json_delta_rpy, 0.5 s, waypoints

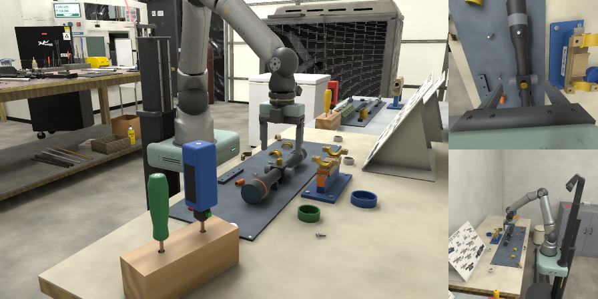R 449 -173 94, 1 0 -100, 100 0 1, 87. Base. Camera 791 -1048 378, -49 82 -30, 86 51 -2

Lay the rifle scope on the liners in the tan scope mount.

{"arm": {"position": {"x": 1.1, "y": -9.0, "z": -67.8}, "rotation": {"roll": 0.4, "pitch": 0.3, "yaw": 0.1}}}
